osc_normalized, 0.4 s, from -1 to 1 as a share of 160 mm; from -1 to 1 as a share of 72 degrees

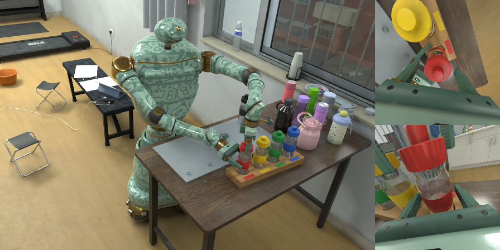R 652 224 841, 84 50 -21, 51 -86 -1, 82. L 648 223 932, 1 0 -100, 89 -46 1, 85. Base. Camera 1729 -513 1840, -78 31 -54, 34 94 6

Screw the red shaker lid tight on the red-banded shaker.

[-0.004, -0.003, 0.008, 0.000, 0.000, 0.000, -0.49, 0.000, 0.000, 0.000, 0.000, 0.000, 0.000, -0.55, 0.000, 0.000, 0.000]
